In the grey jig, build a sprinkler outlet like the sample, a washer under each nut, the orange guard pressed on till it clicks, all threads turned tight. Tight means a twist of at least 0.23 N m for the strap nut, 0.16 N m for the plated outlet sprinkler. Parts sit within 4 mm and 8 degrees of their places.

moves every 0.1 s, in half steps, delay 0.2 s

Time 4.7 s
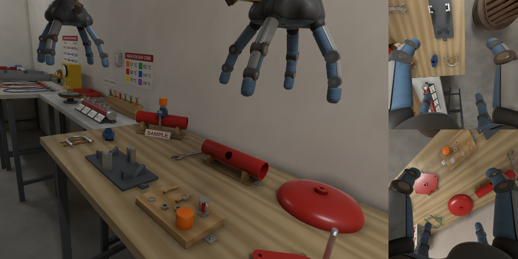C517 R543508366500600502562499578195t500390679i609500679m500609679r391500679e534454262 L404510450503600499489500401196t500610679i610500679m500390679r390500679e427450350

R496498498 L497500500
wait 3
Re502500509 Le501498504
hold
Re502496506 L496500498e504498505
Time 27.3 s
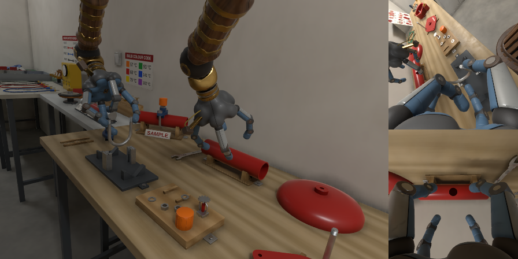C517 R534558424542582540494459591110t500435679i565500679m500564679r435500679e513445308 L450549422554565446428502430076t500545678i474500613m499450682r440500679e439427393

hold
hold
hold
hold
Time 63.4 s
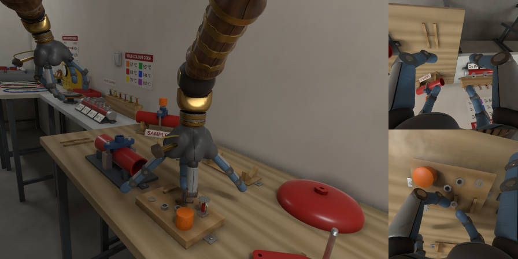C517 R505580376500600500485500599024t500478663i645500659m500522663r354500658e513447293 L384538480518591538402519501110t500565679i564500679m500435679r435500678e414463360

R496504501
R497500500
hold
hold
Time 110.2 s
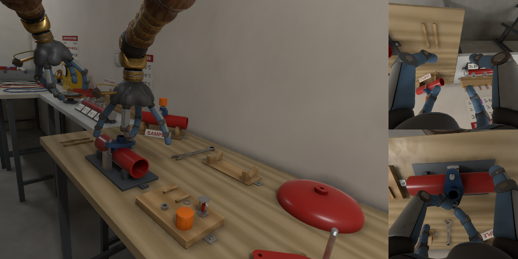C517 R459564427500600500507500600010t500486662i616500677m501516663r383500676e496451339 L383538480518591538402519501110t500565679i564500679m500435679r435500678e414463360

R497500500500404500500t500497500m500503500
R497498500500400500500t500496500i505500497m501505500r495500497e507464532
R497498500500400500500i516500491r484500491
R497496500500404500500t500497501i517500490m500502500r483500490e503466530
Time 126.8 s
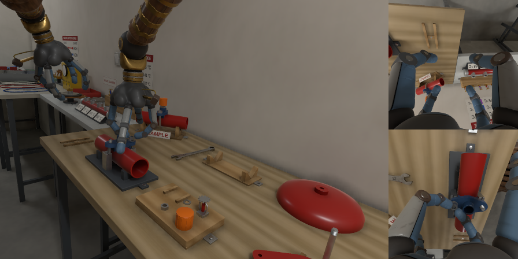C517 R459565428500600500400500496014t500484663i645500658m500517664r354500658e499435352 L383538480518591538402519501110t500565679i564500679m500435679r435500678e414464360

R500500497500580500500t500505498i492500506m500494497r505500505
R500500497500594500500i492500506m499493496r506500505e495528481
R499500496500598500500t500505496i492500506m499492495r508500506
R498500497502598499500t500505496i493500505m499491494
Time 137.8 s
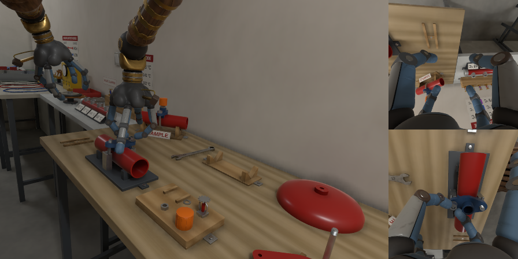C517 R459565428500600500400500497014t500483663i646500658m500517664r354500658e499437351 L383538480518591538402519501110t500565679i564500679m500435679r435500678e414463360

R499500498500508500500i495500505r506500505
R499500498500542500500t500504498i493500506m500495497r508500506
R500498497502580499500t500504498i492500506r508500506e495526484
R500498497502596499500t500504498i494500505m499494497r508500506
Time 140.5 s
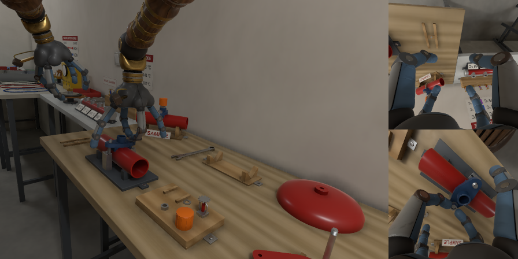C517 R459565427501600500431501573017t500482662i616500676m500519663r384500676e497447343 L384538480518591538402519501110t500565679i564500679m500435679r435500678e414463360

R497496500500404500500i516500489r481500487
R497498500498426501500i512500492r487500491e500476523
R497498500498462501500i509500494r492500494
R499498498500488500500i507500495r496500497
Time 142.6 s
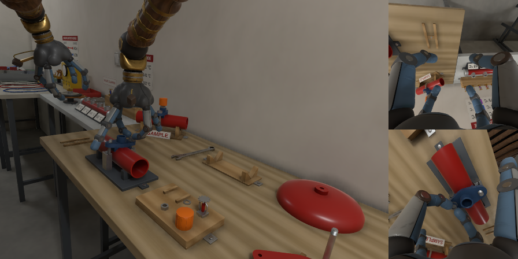C517 R459565427500600500422500562011t500485662i633500668m501515662r370500669e498443345 L383538480518591538402519501110t500565679i564500679m500435679r435500678e414463360

R499500496500598500500t500506496i497500502m498490493r508500504
R499500496500598500500m498489493r507500503e482538476
R499500496502566499500i498500501r505500503
R499500496502524499500i498500501m498488492
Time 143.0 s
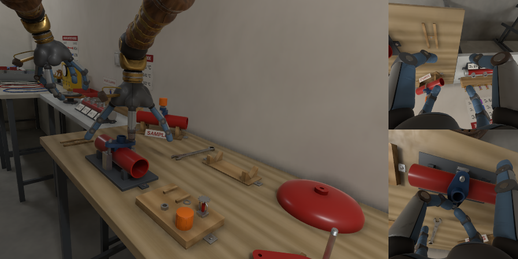C517 R459565427500600500487500599011t500486662i629500671m500516662r379500674e495452339 L383538480518591538402519501110t500565679i564500679m500435679r435500678e414463360

Ri498500501r503500502
Ri497500502
R499498498500500500500
hold
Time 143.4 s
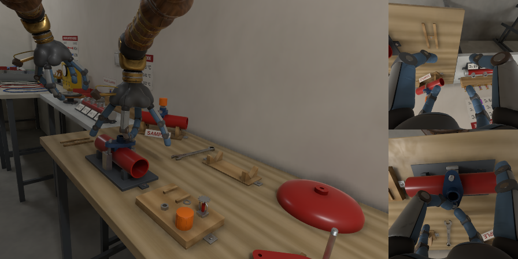C517 R459565427500600500508500600010t500486662i626500673m500516663r383500677e494455337 L383538480518591538402519501110t500565679i564500679m500435679r435500678e414463360

hold
hold
R499498498500500500500
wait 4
R500500497t500503498m499493495
R499502496499492498500t500501500m500499500
R500502497499454498500t500499500m500501500
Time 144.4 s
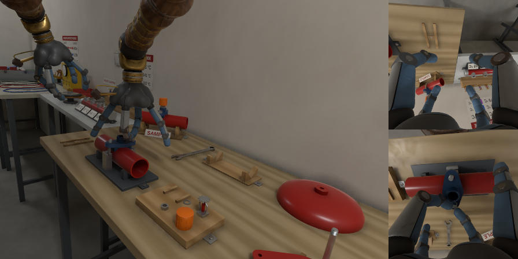C517 R459565427500600500508500600010t500486662i624500674m500516663r384500677e494455337 L383538480518591538402519501110t500565679i564500679m500435679r435500678e414463360

R500502497500416500500t500498500m500502500e514466525
R499500498500400500500t500497500m500503500
R497500500498398501500t500497500m501503500
R496500498498400501500t500496500m501504500e510462533
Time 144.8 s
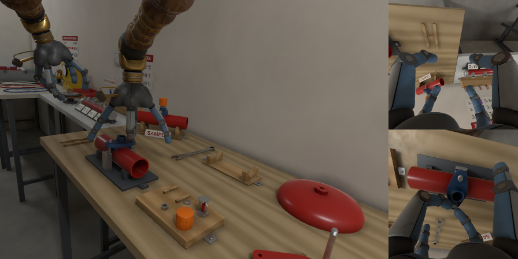C517 R459565427501600500475500597013t500485662i624500674m499517663r384500677e496451340 L383538480518591538402519501110t500565679i564500679m500435679r435500678e414463360

R496496498500400500500
R497496500500400500500t500498500i510500493r486500493
R496498501500402500500i516500489r481500489e500468530
R497498500500426500500t500499501i516500488m500499500r478500486
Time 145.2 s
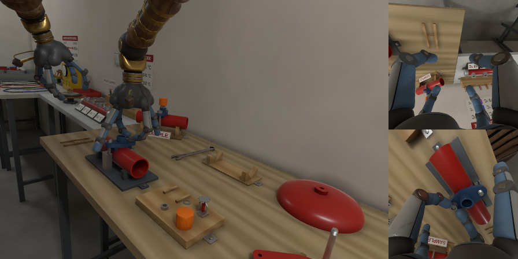C517 R459565427501600500413500550021t500480662i624500674m500521663r384500677e498443346 L383538480518591538402519501110t500565679i564500679m500435679r435500678e414463360

R499498498500464500500i511500491m500499500r485500489
R499498498500488500500r489500491
R499498498i508500493r494500495
hold
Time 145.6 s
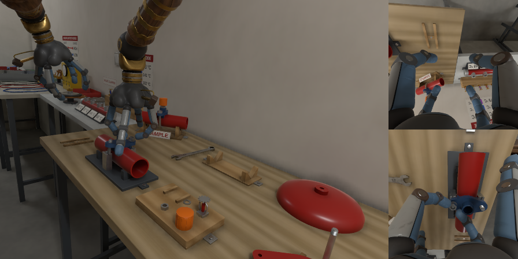C517 R459565427500600500400500498022t500479663i639500664m500521663r362500664e499438350 L383538480518591538402519501110t500565679i564500679m500435679r435500678e414463360

Ri505500496
Ri504500497
Rt500505500m500495500r499500499
R500498500
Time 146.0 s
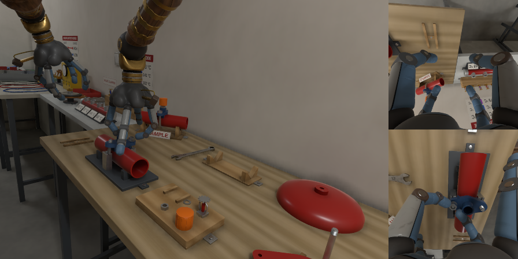C517 R459565428501600500400501497022t500479663i643500660m500521663r355500659e499438350 L383538480518591538402519501110t500565679i564500679m500435679r435500678e414463360

Rt500505500m500494500
Rt500501499m500498498
Rt500503497i499500501m500495495r503500503
Ri497500502r506500505
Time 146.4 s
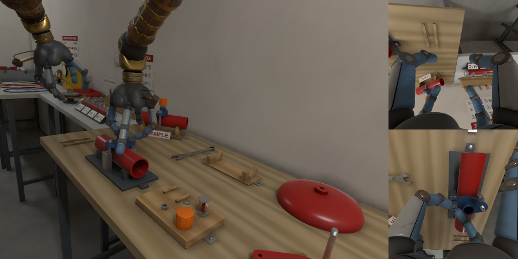C517 R459565428501600500400501497014t500484663i645500659m500517664r355500658e499438350 L383538480518591538402519501110t500565679i564500679m500435679r435500678e414463360

R499500498500524500500t500504498i496500504m500495498r508500506
R499500498500564500500i496500504m500494497r508500506e494520489
R499500498500590500500t500505497i492500506r508500506
R498500497500598500500i494500504m499492495r507500505
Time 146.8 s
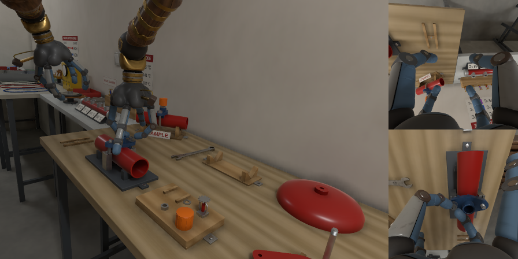C517 R459565428500600500401500511013t500484663i641500662m500517662r362500663e499438349 L383538480518591538402519501110t500565679i564500679m500435679r435500678e414463360

R499500496500598500500t500506496r508500505e492534476
R498500497500598500500i502500499m499491494r508500505
R498500497502598499500t500506495i503500498m499490493r508500505e487536477
R498500497502598499500t500507495i502500498m499489493r507500504
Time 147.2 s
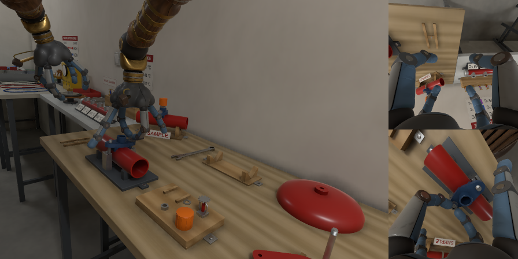C517 R459565428500600499435501576013t500484663i630500670m500517663r371500670e498445344 L383538480518591538402519501110t500565679i564500679m500435679r435500678e414463360

R498500497500598500500m499488492r506500503e482538476
R498500497500566500500t500507495i500499500r506500503
R498500497502524499500
Ri503500498m499487490r504500502
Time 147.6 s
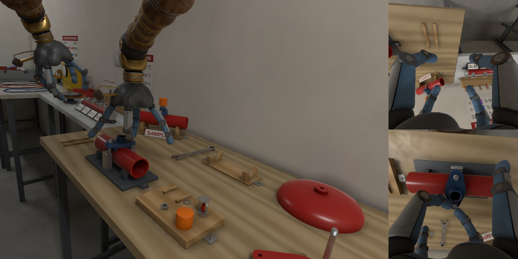C517 R459565427500600499503501600013t500485662i627500672m500517663r379500674e495454338 L383538480518591538402519501110t500565679i564500679m500435679r435500678e414463360

hold
Rt500506496i501500499m500489492
R499500498500500500500t500502499i501500499m500495497r499500500
R499500498500498500500t500499500i501500499m500501500
R497500500500466500500
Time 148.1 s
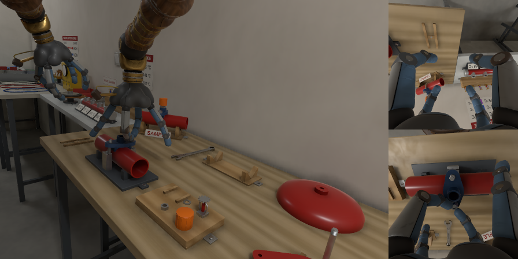C517 R459565427500600500507500600013t500485662i627500673m500517664r383500677e494455337 L384538480518591538402519501110t500565679i564500679m500435679r435500678e414463360

R497500500500422500500t500498500m500502500e511468527
R498500501500402500500t500497500m501503500
R498498501500400500500t500496500i506500496m500504500r498500499
R497498500498400501500i515500490m500503500r486500492e510462533
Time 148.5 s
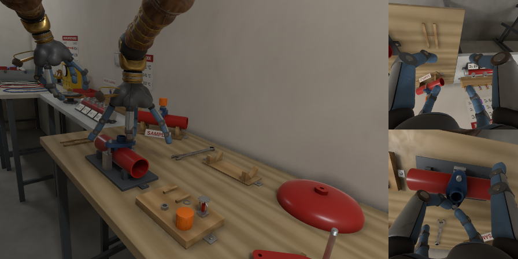C517 R459565427500600500478500598015t500484662i623500675m500518664r382500676e495452340 L383538480518591538402519501110t500565679i564500679m500435679r435500678e414463360

R497498500500400500500t500498501i512500492m500501500r480500487
R497498500500400500500i516500488r480500486e505464529
R494496499500402500500t500499500i508500494r486500489
R497496500500418500500t500499500i509500492r491500493
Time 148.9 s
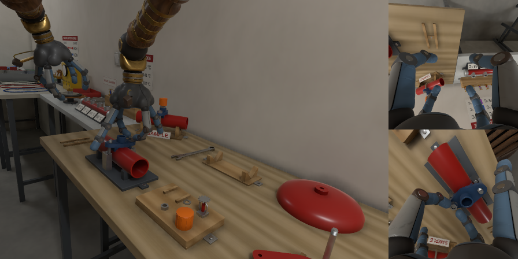C517 R459565428501600500416500554022t500480662i632500669m500522663r370500670e498443346 L383538480518591538402519501110t500565679i564500679m500435679r435500678e414463360

R499498498498454501500i507500494
R499498498500486500500
R499500498500498500500r499500499
hold
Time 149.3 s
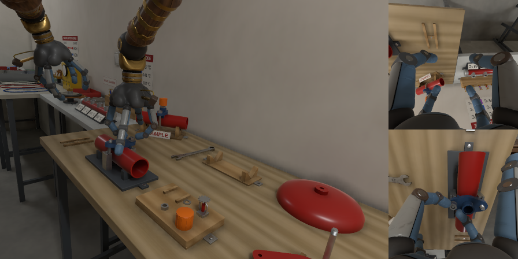C517 R459565428500600500400500498023t500479663i641500662m500522663r355500658e499438350 L383538480518591538402519501110t500565679i564500679m500435679r435500678e414463360

R499498498
hold
Rt500504500m500495499
Rt500505500m500494499
R500498497t500505500
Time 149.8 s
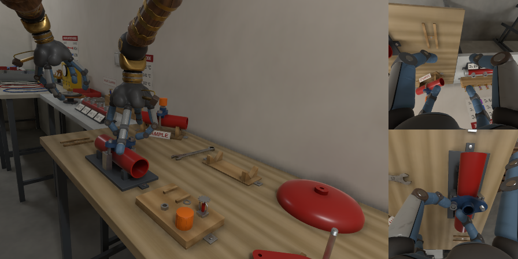C517 R459565428500600500400500497023t500479663i645500659m500522663r354500657e499438350 L383538480518591538402519501110t500565679i564500679m500435679r435500678e414463360

Rt500501500m500499500
Rt500503498i499500500m500496497r502500502
Rt500505497i496500504m500492495r507500506
R499500498500516500500t500506496i492500507m500490494r508500506e498502504
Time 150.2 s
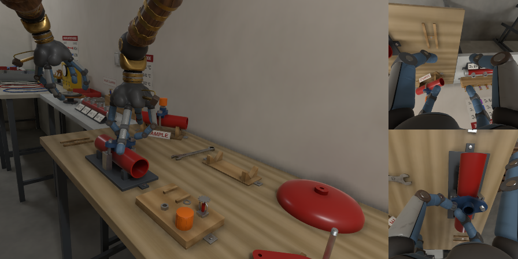C517 R459565428500600500400500497013t500484663i645500659m500517663r354500657e499438350 L383538480518591538402519501110t500565679i564500679m500435679r435500678e414463360

R499500498500554500500t500503498i491500507m500494497r508500506
R499500498502586499500t500503497i492500506m499494496r508500506
R499500496502598499500t500504497i494500505m499493495r508500505e491532479
R499500496500598500500t500506496i495500503m499491494r508500505
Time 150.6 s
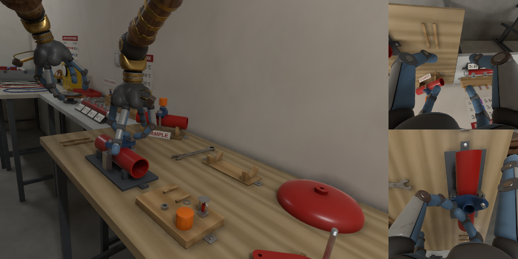C517 R459565428500600500401500516011t500485662i637500665m501515662r362500664e499439349 L383538480518591538402519501110t500565679i564500679m500435679r435500678e414463360

R499500496500598500500m499490493r508500505
R499500496500598500500t500506495m499489492r508500505e487536477
R499500496500598500500r508500505
R499500496502600499500t500506496r509500504
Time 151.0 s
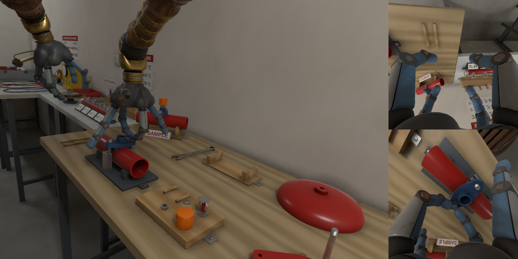C517 R459565427500600500440500580011t500485662i626500673m500515662r372500670e497447343 L383538480518591538402519501110t500565679i564500679m500435679r435500678e414463360

R499500496502574499500r508500504e487530482
R498500497500532500500
hold
hold
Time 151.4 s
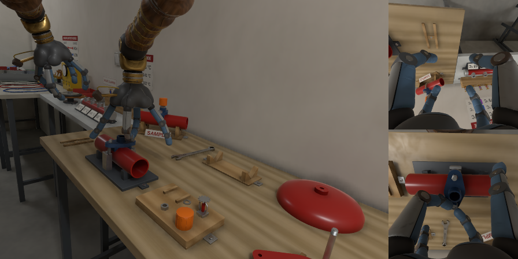C517 R459565427500600500505500600010t500486661i623500675m500516663r382500676e494454338 L383538480518591538402519501110t500565679i564500679m500435679r435500678e414463360

Rt500504498i504500497m500491494
R499500498500492500500t500501499i501500499m500497498
R499500498500456500500t500499500i501500500m500501500r499500500
R499500498500416500500t500498500m500502500e512466526
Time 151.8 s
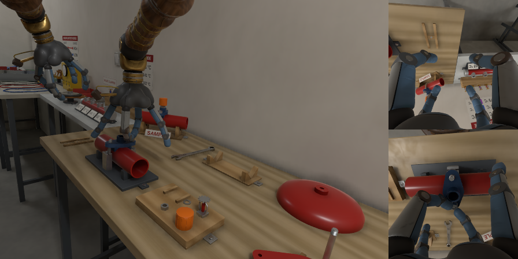C517 R459565427500600500507500600010t500486661i622500675m500516663r385500677e494455338 L383538480518591538402519501110t500565679i564500679m500435679r435500678e414463360

R497500500500400500500t500497500m500502500
R497498500500398500500t500497500m501503500e511462532
R497498500500400500500t500496500i505500497m501504500r495500497
R497498500500400500500i506500497r494500496e506464531
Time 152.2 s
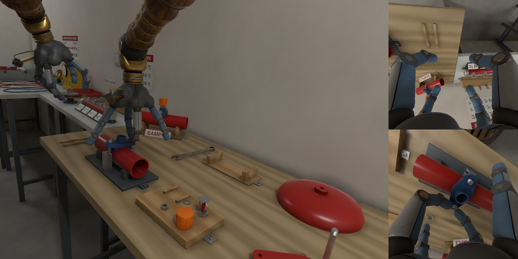C517 R459566427500600500447500585015t500483661i623500675m499518663r383500677e496449342 L384538480518591538402519501110t500565679i564500679m500435679r435500678e414463360

R496498498500400500500t500498501i512500492r484500491
R497496500500404500500t500499501i509500494r481500488
R497498500498426501500t500499501i513500490r482500488e500476523
R499498498498462501500i510500492r488500491
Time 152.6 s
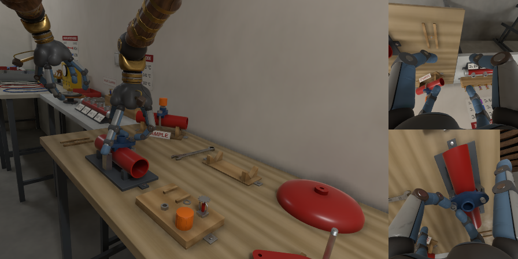C517 R459565427501600500403501523022t500480662i632500669m500522663r372500671e499441348 L383538480518591538402519501110t500565679i564500679m500435679r435500678e414463360

R499498498500488500500r492500494
Ri505500495
Rm500499500
Ri503500497
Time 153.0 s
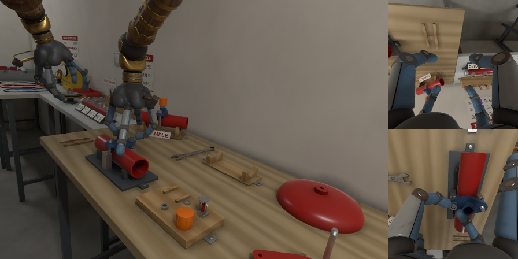C517 R459565428500600500400500496023t500479663i643500661m500522663r356500659e499437351 L383538480518591538402519501110t500565679i564500679m500435679r435500678e414463360

Ri503500497
Rt500505500i505500495m500495500r499500499
R500498500500498500500
Rt500505500m500495500
R499498498500500500500t500501500m501498499
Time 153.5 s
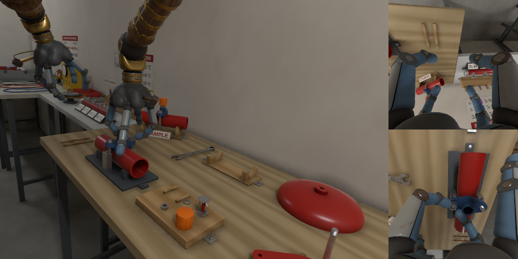C517 R459565428500600500400500497018t500482663i640500662m499519663r355500658e499437351 L383538480518591538402519501110t500565679i564500679m500435679r435500678e414463360

R499498498500502500500t500502498i504500497m500495496r502500502
Ri501500499r505500505
R498500497500524500500t500503498i499500501m500495497r506500505
R499498498502564499500t500504497i496500503r506500505
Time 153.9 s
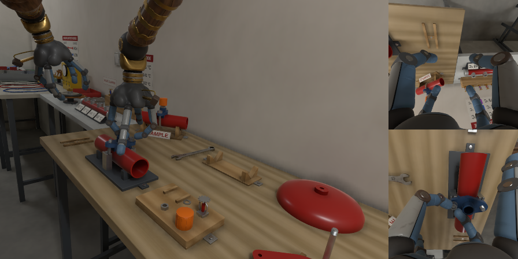C517 R459565428500600500400500497013t500484663i642500661m500517662r355500658e499437351 L383538480518591538402519501110t500565679i564500679m500435679r435500678e414463360

R499498498502588499500t500505497i494500505m500494497r507500505e494528482
R499500496500596500500i494500504m499493496r508500506
R499500496500598500500t500506496i495500504m499493496r507500505e490534477
R500500497502598499500i496500503m498492495r507500505
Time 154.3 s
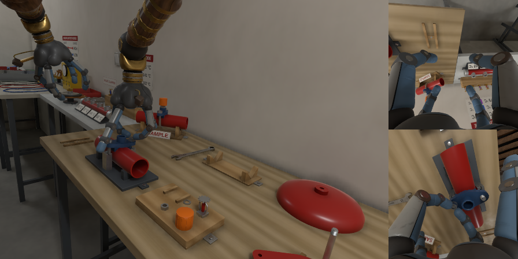C517 R459565428500600500411500546012t500484662i638500665m501516662r363500665e499441347 L383538480518591538402519501110t500565679i564500679m500435679r435500678e414463360

R499500498502598499500t500506496i495500503r506500504e487534480
R499500496500598500500i498500502m499490494r505500503
R499500496500598500500t500506496i497500502m499489493r504500502
R500500497500566500500t500506495i494500503m499488492r505500503
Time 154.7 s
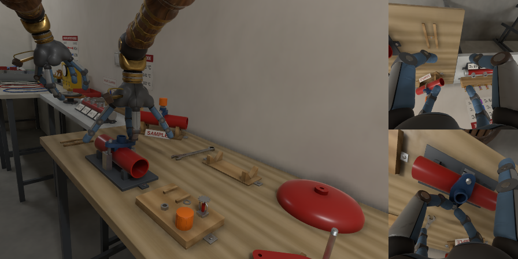C517 R459565427500600500468500595011t500486662i631500670m500516662r371500671e497449342 L383538480518591538402519501110t500565679i564500679m500435679r435500678e414463360

R499500498502524499500i495500503r506500503
Ri495500503r506500503
Ri494500503
R500500497t500505496i496500502m499490493r503500501
